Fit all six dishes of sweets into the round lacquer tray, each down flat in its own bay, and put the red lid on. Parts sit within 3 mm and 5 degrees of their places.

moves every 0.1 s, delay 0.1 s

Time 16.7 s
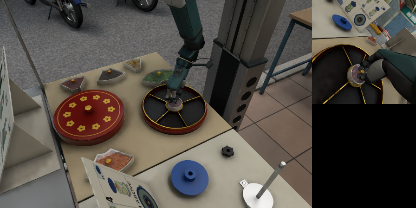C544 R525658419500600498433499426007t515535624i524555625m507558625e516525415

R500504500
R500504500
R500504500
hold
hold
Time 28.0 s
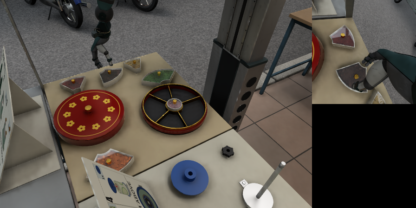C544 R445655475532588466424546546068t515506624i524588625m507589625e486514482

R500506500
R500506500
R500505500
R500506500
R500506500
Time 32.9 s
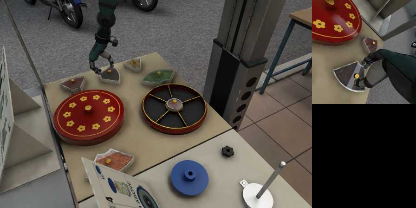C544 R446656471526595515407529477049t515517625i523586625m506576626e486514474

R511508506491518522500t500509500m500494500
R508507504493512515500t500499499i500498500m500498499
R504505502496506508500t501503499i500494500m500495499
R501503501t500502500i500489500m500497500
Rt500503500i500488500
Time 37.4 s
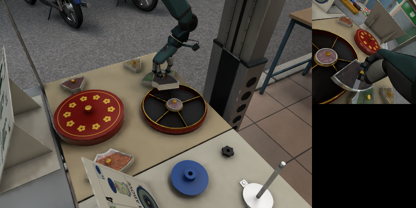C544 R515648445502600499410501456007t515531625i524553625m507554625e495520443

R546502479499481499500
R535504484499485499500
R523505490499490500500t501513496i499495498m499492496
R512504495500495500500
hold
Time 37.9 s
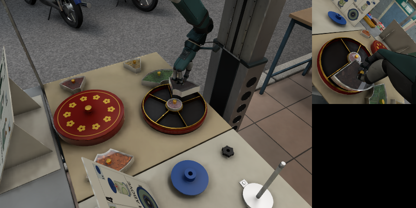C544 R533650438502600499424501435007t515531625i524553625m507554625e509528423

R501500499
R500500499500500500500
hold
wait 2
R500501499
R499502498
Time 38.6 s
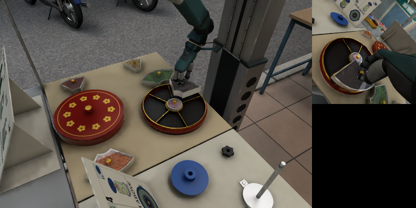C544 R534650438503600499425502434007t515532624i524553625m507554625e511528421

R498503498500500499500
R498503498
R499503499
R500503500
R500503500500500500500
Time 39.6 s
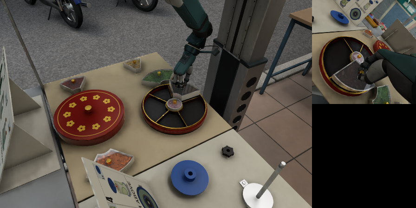C544 R533654437504600499425502434007t516532624i524554626m507554625e511530421

R500503502
R500503501500501500500
R499503500
R499503500
R499504500
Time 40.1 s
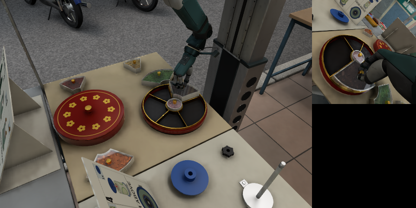C544 R533656437504600499424502435007t516531624i524554626m507554625e511532422

R500504499
R500504499500499500500
R500505500
R500505501
R501504500
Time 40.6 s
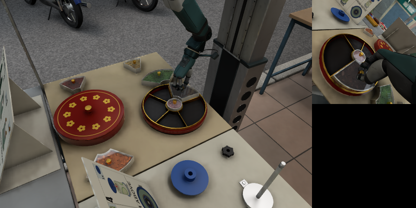C544 R533658437503600500425502434007t516531625i524554626m507554625e512534422

R501504499
R501504499
hold
hold
R500501501t500510497i500497499m499494497
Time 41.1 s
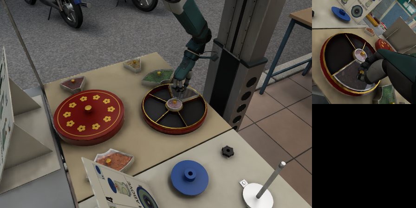C544 R533660437504600499425502434007t516531624i524553626m507554625e512536422

Rt500503499i500499500m500498499
Rt500499500i500501500m500501500
Rt500497500i500503500m500503500
Rt500495500i500507501m500505500
R501501500i500504500
Rt500498500i500504500
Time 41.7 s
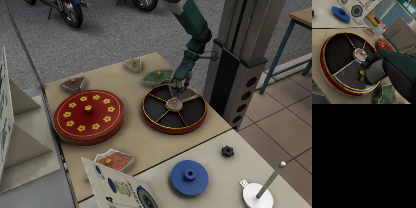C544 R534660437504600499425502434014t516527624i524556626m507558625e512536422

Rt500502500i500504500
R499499500501500500500t500499500i499512500m500507500
R496490503502500500500t500487500i499523499m500518500
R490480508504501500500t500483500i499525499m500518501
R478480519509503500500i500516500m500517501
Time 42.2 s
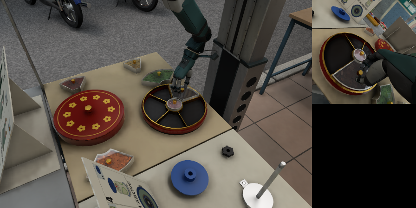C544 R533657438504600501425504434035t516521625i523573625m507570625e511534423

R465486531513505499500t500493500i501506500m500509500
R456492539516504498500
R453495542516502496500i501499500
R452496544515500494500
R451496544514498493500
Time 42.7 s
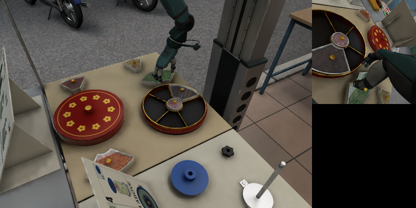C544 R514652455508597524422521441057t515511625i524583625m507582625e494517444

R450496545513496491500
R450496546511494490500
R451496546509491489500
R452497545508489489500
R456500542506489490500
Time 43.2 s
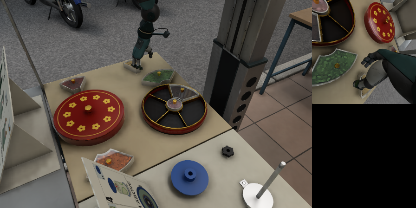C544 R490650477520588544434545440057t515511625i524583625m507583625e487503472

R461503537504490491500
R474510525502493494500
R486515513501496497500
R496512504
hold
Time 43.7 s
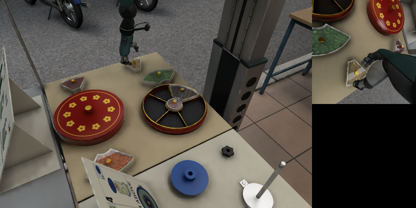C544 R476654491524583551448555434057t515511625i524583625m507583625e487506485

hold
R500500500
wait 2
R500501500
R500504500
R499506500
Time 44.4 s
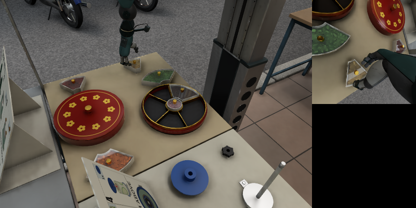C544 R476655491523583551448555434057t515511625i524583625m507583625e487507485

R499506500
R499505500
R500505500
R500506500
R500506500
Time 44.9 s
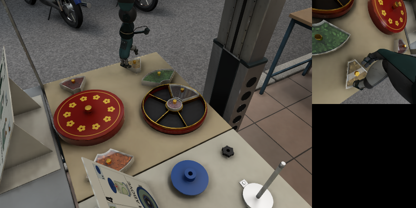C544 R476658491523583551448555434057t515511625i524583625m507583625e486510485

R500505500
R500505500
R500505500
R500505500
R500505500
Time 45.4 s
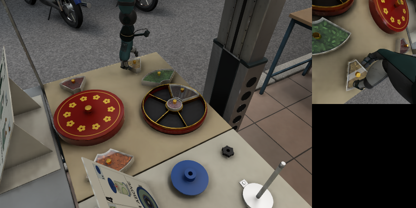C544 R476661491523583551448555434057t515511625i524583625m507583625e486513485

R500505500
R501505500
R500506500
R500506500
R500505500
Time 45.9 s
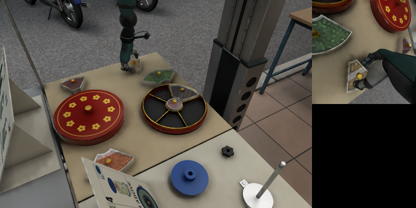C544 R476664491523583551448555434057t515511625i524583625m507583625e486516485

R500504500t500505500i500495500m500495500
R500504500
R500503500i500495500m500495500
Rt500504500i500495500m500495500
Rt499504500i499500500m500495500
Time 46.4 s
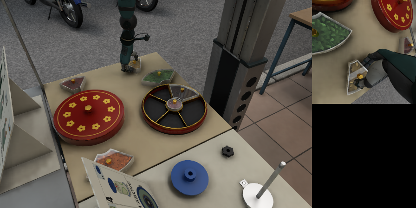C544 R476666491523583551448555434047t516515625i524578625m507577625e487518485

Rt499499500i500501500m500495500
Rt500502500i500499500m500499500
R500500500t500506499i500496500m500498499
Rt501509499i500495500
Rt501509499i500496500m499496499
Ri500496499
R499501500499504499500
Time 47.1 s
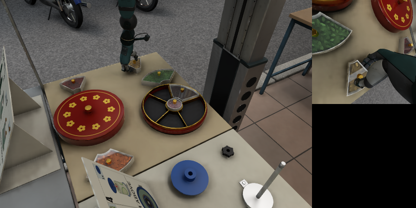C544 R476665491523583551448555434045t515516625i524576626m507575625e487518485

R498501502499511498500
R497500504498521497500
R496500505497530497500t500507499i499497500m500496499
R495500506497535498500
R496500507497536498500
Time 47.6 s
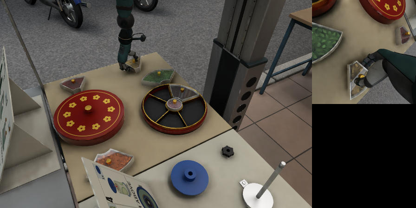C544 R475666492538583540434555449040t516519624i524574625m506574625e487519487

R497500507498532499500
R498500505498524499500
R499500503499514500500t500503500i500499500m500498500
Rt501500500i500501500m500499500
R500500500500501500500t500498500i500503500m500502500
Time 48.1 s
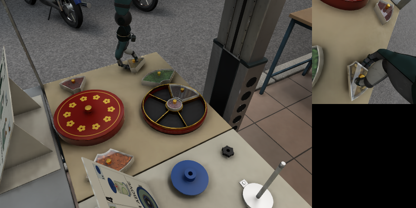C544 R474665493553583514418555483040t515519624i523573625m506574625e488519492

Rt500496500i500505500m500504500
Rt500494500i500507500m500507500
Rt500494500m500507500
Rt499495500
Rt500499500m500501500
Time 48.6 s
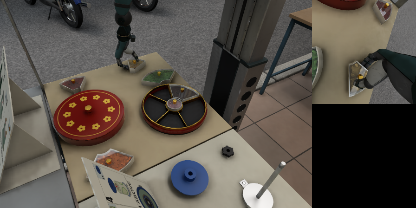C544 R474666493553584513418555484052t516513624i523580625m506581625e488519492

R500495500
R500486500
R501477501500503504500t500513500i500488500m500489500
R504473501501508511500m500488500
R507479502501513518500t500512500i500488500m500488500
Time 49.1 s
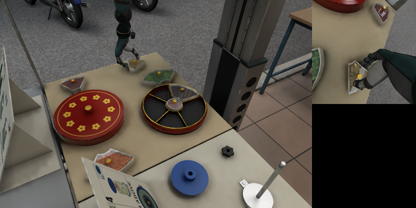C544 R474661493552585513417553485051t515513625i523579625m506580625e487514492

R509491502500516524500t500504500i500496500m500495500
R510501502499518527500t500503500i500497500m500496500
R510506502498517527500t500501500i501500500m500499500
R509507502498514522500t500505499i500497500m500497499
R506507502498510516500t500502499i500499500m500499500
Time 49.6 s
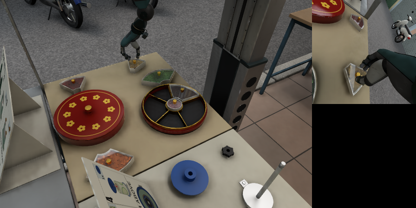C544 R477656494517599503402516511028t515525625i524567625m506568625e488512495

R504505501499506510500t500506499i500498500m500497500
R502504501t500501500i500499500m501500500
Rt500499500i500501500m500501500
Ri500501500m500501500
hold
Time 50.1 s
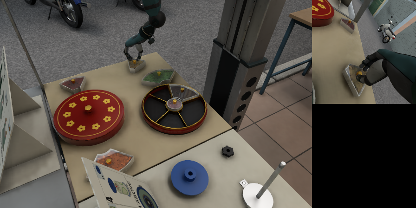C544 R478659494501600500402501520022t515529624i524566625m507566625e488519496

hold
hold
R500502500500500501500
R500505500
R500506501
R500506501
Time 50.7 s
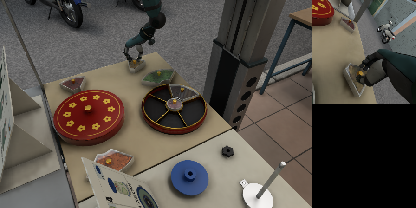C544 R478660494500600500402500520025t515527624i524567625m506567625e488521496

R500505501
R500504500t500503500i500496500m500496500
R500503500
R500503500i500496500m500496500
Rt500503500i500495500m500495500
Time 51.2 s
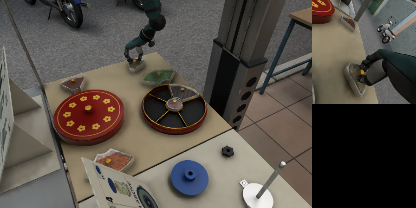C544 R478662494500600500402500520019t515529624i524563625m506563625e489523496

hold
Rt500503501i500495500m500495500
Ri500495500m500495500
Rt499503500i500495500m500495500
Rt499500500i500495500m500501500
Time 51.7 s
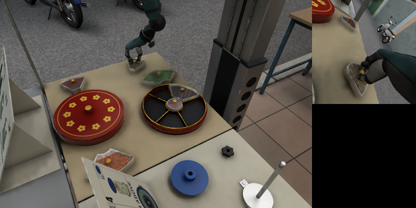C544 R478662495500600500402500520011t516532625i524557626m506558626e489523496

Ri500494500
Rt500506498i499498499m500497498
Rt501512497i499497498m500494498
Rt501509498i499500499m500495499
R500498500t501509498i499498499m500495499
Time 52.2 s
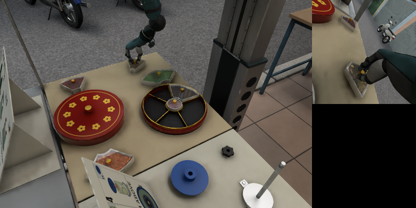C544 R478663495500600500402500520008t515533624i524554625m507557625e489524496

R500488500t501510498i499496499m499494498
R501478498i499496498
R506470490500498500500t501509497
R512470480500495500500t501510497m500493497
R520477467500491500500t501511496i499496498
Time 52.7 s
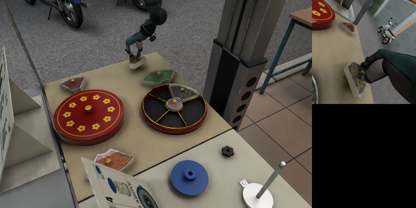C544 R480653492500600500402500518007t516534625i524554625m506558626e488516495

R526487457500487500500t501512496i499495498m500492496
R529495450500484500500
R530499448500482500500
R531501447500481500500t500512496
R532501447499480500500
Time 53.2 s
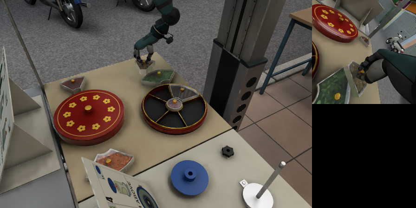C544 R493648470499600501400500492006t516534624i524554625m506557626e486514476

R531500447499479500500
R531500447499478500500
R529501450499478500500
R527502455500480499500
R521504465499485499500
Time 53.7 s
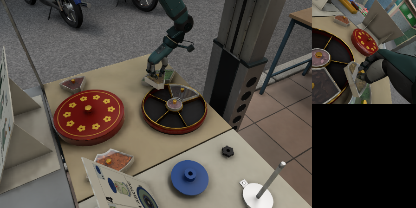C544 R508649445499600500410499456006t516534624i524554625m506557626e493518445

R514505476499490500500
R507504488499495500500
R502502495
hold
hold
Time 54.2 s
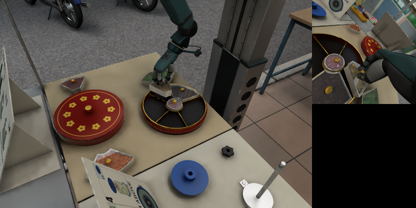C544 R513650437499600500416499446006t516534624i524554625m506557626e500520433

Rm500491495
hold
hold
R501501500501498501500
R501503500502496502500
R501504499502495503500
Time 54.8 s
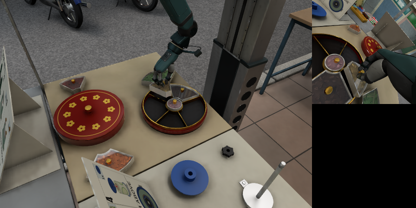C544 R513651436499600500417499445007t516534624i524554625m507557625e500520432

R501503499502495503500
R502503499502495503500
R502503499502495502500t499513496i499497499
R501504499
R500503500500499501500
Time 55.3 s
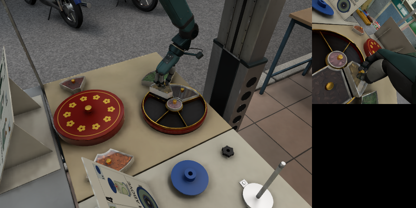C544 R514652436494600503422498437007t516534624i524554625m507557625e501523431

R500503501
R500503501
R499503501500501500500
R499503501
R499503501
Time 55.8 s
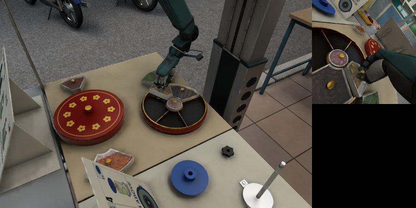C544 R514654436493600503422497437007t516534624i524554625m507557625e502525432

R500503501
R500503501
R500503500
R500503500
R500504499
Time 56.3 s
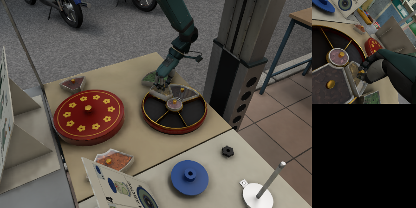C544 R513656437493600503422497437007t516534624i524554625m507557625e502526432

R500504499
R500505500
R501505500
R501505500
R500504500
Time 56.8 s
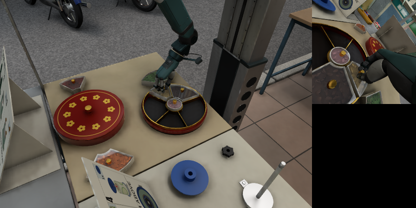C544 R514659436494600503422497437007t516534624i524554625m507557625e502529432

R500504500
hold
hold
R500500500
hold
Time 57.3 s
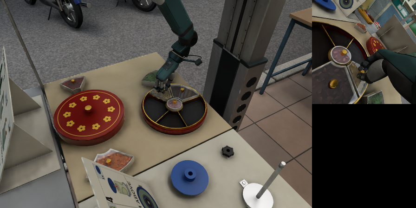C544 R514660436494600503422497437007t516534624i524554625m507557625e502530432

Rt500512496m498490495
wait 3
Rt500506498i500498499m500494497
R500500500500500500500t500501500i500499500m500499500
Rt500498500i500502500m500502500
Rt500496500i500504500m500504500
Rt500495500i501509500m500506500
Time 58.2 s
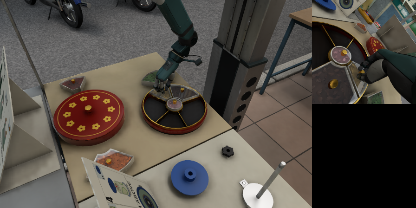C544 R514660436494600503422497437009t515533624i524555625m505559626e502530432

Rt500494500i500509500m501506499
Ri500506501m501503500
Rt500496500
R500495501500501499500t500486500i500511500m500510500
R499486504499504498500t500471499i499520500m500522500
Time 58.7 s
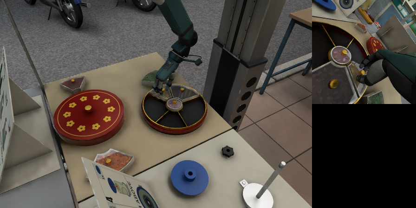C544 R514660436494600503422497437023t515527624i524565626m506565625e502530432

R497481510498510495500t500476500i499522500m500523500
R495483520496520491500t500487500i500516500
R492488527495528488500t500499500
R491492532494532486500
R491495533494534486500
